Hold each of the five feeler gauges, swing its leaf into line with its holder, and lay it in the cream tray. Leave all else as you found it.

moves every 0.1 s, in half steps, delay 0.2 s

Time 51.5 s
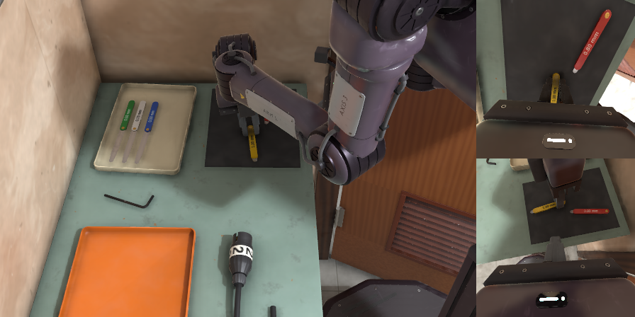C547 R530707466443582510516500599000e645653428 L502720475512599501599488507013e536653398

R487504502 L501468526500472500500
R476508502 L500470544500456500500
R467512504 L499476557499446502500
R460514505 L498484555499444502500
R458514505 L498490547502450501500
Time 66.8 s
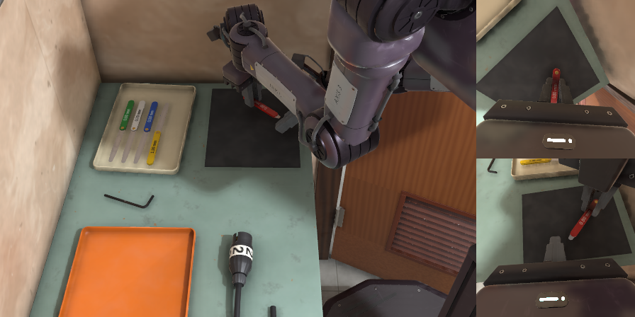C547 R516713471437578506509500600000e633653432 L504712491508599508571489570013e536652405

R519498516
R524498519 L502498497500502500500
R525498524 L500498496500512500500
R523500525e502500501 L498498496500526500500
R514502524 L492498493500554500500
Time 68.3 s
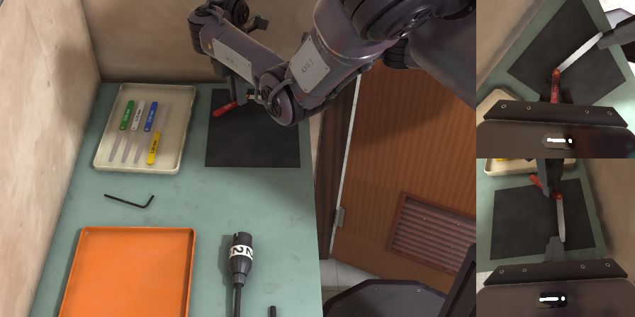C547 R523714490437578506509500600000e631653438 L495712492506599490555488417013e519644420

R502498508 L499496506500546500500
R501498505 L501496503500530500500
R502498504 L502498501500518500500
L503498499500510500500
L502498501502506501500
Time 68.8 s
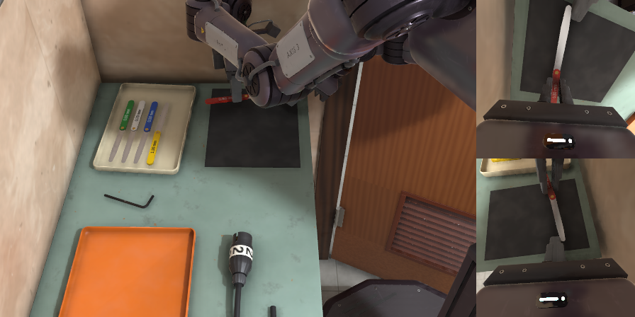C547 R524714493437578506509500600000e630653440 L494712494502599488513488402013e512639424

hold
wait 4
L504496498
hold
hold
hold
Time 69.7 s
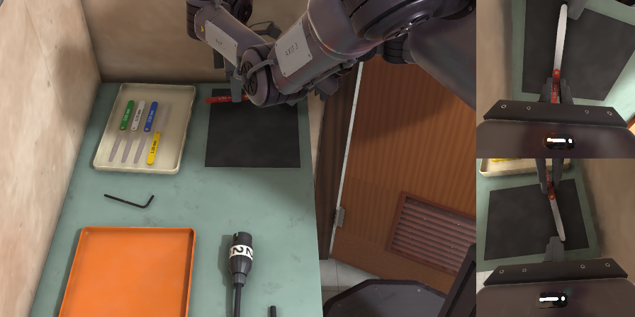C547 R524714493437578506509500600000e630653440 L494712494501599489509489401013e512638424

R523488493 L500498496500496500500
R548474482 L495496493500490500500
R561468459 L477496480500472500500
R559466439 L456496465500450500500
R547472428 L433498449500428500500
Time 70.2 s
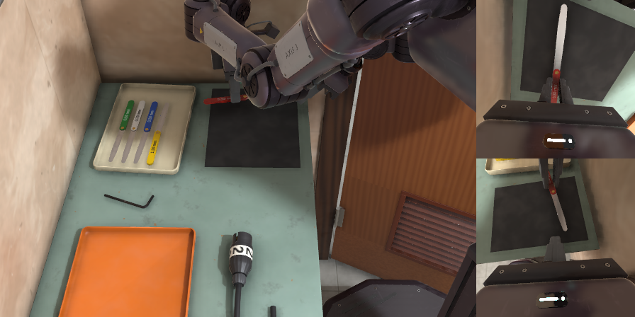C547 R530711490437578506509500600000e634654437 L493712494502599489515488402013e512639424

R534480425e546488448 L419498441500412500500
R524486431e540488456 L412498437500404500500
R518490441e534488469 L414498438499406502500
R513494459e523492481 L424500444499416502500
R507498476 L437504454499430502500
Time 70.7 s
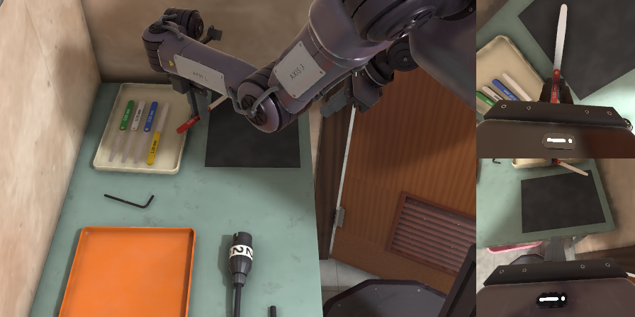C547 R540705471437578506509500600000e649651422 L472712479510599493579488440013e511642416

R503498490 L454516464499448502500
L469524477499466502500
L486526487500482500500
R503500499 L496522495502492501500
L502514497
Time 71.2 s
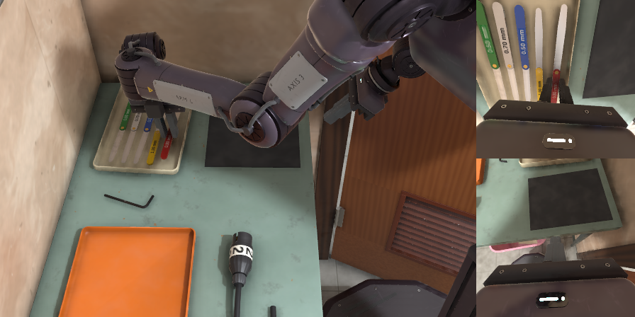C547 R541704467437578506509500600000e653650419 L458716469512599498598488488013e508644410

L502506497500500500510
L503502499500500500506
hold
hold
hold
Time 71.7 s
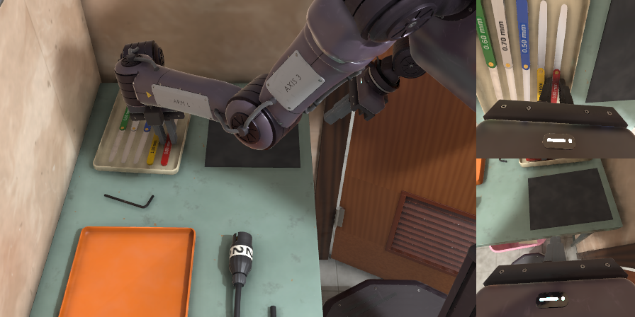C547 R541704467437578506509500600000e653650419 L458720469512599499599488490013e506644408

hold
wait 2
L504482500
R503498499500500500540 L507466504503500502531
R503498499500500500540 L520450514509500505500
R503498499500500500540 L534438522513500505500
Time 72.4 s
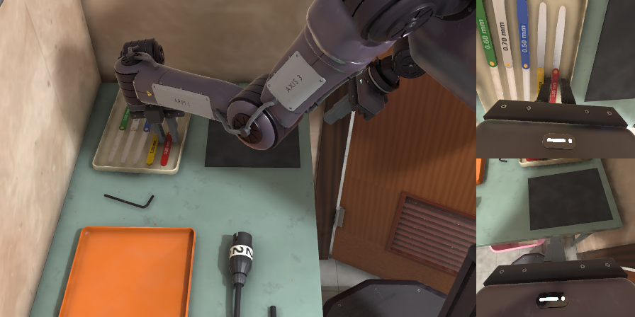C547 R541704467437578506509500600000e653650419 L458717469512599499599488489019e507644408

R503500499500500500540 L545434526517500507500
R503500499500500500540 L547436530520500509500
R501498498502500501532 L544444528518500508500
R501498498 L537456524515500506500
R503500499500500500500 L525472517510498503500
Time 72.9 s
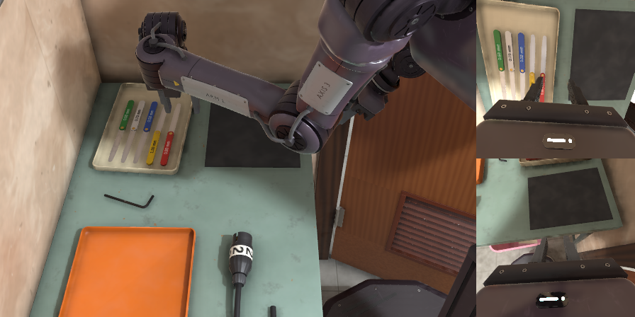C547 R541704467437578506509500600039e653650420 L468701476505599514599497489050e522648410

L514484508506498501500
L505492503
R501498498
hold
L503498499
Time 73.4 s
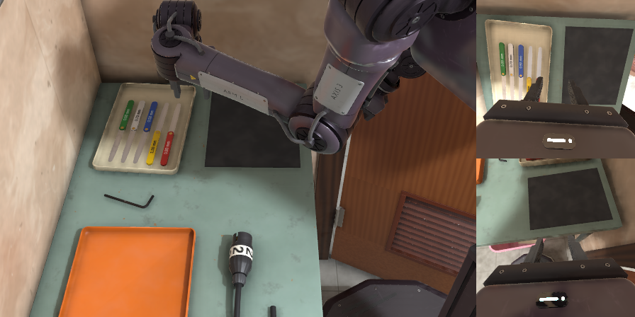C547 R541705467437578506509500600050e653650420 L472696479502598521599500490050e530649411

hold
hold
hold
hold
hold
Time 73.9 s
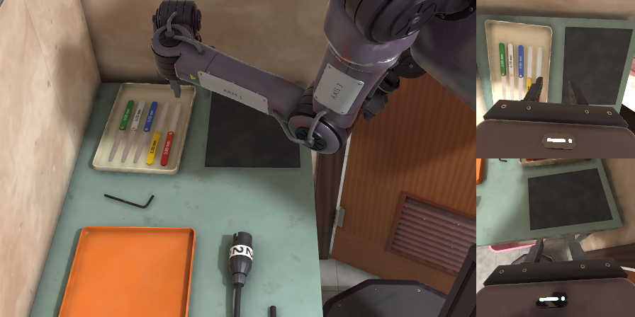C547 R541704467437578506509500600050e653650420 L472696479502598521599500490050e530649411

hold
hold
hold
hold
hold
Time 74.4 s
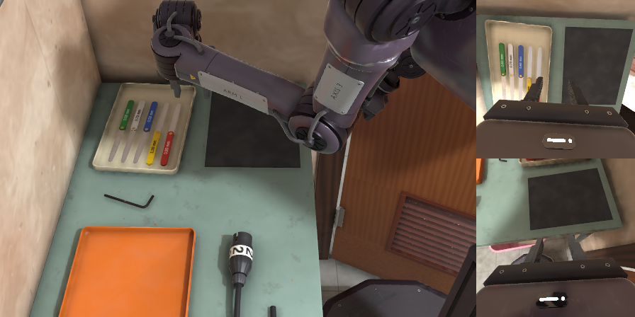C547 R541704467437578506509500600050e653650419 L472696479502598521599500490050e530649411

done
